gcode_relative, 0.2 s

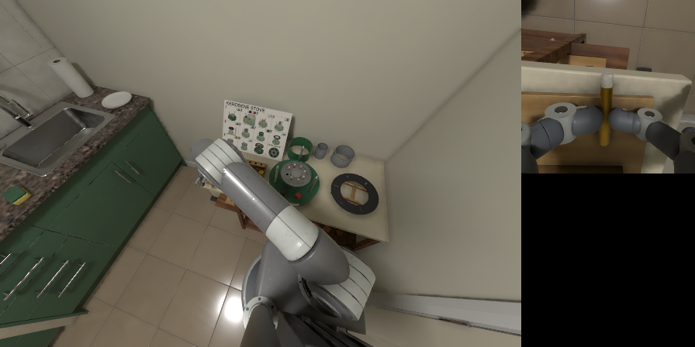R 439 558 818, 0 3 -100, 3 100 3, 4, tips 0 -17 158, 30 102 174, 0 10 160, -30 94 176. Base. Camera 8 173 1709, 53 12 -84, 23 -97 0

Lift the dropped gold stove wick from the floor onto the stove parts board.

G91 G1 X-0.2 Y0.4 Z-2.4 A0.0 B0.0 C0.0 S0.0
